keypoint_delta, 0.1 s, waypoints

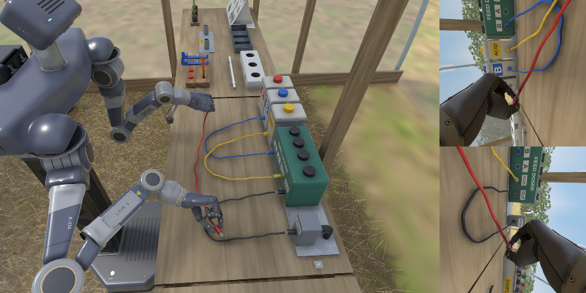R -10 749 383, 46 62 -64, 84 -8 53, 3, tips 16 34 124, 17 59 125, 7 44 63, -10 41 56, -21 41 52. L -44 750 958, 35 65 68, -90 5 42, 2, tips 15 -36 124, 16 -61 125, 7 -44 63, -10 -41 57, -22 -41 51. Base. Camera 845, 0 72 69, 100 0 0

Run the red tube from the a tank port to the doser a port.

R513495513519500511510500509t502516494i502485494m500501499r500502499l500501499 L513496511521499490512499492t502484494i502515494m500499500r500499499l500500500 B500500500
